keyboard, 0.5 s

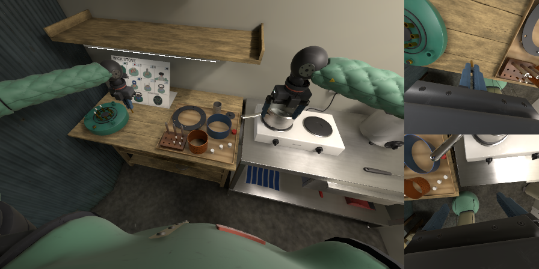R 305 432 424, 0 100 0, 100 0 -9, 110. L -394 566 619, 1 100 0, 97 -1 -23, 7. Base. Camera 1556, 0 80 60, 100 0 0

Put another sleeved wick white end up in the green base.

L> a110 r9 w54 x7
